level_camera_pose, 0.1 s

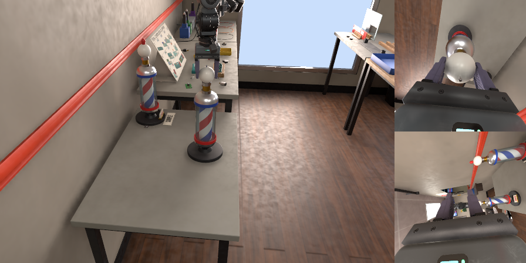R 61 296 1747, -66 0 -75, 0 100 0, 34. L 40 435 1110, 0 100 0, -100 0 -2, 65. Base. Camera 822, 0 54 84, 100 0 0
R515574687434500425500600500034 L510609527500600500400500498065 B500500500

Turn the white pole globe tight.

L510609527500600500409500541063
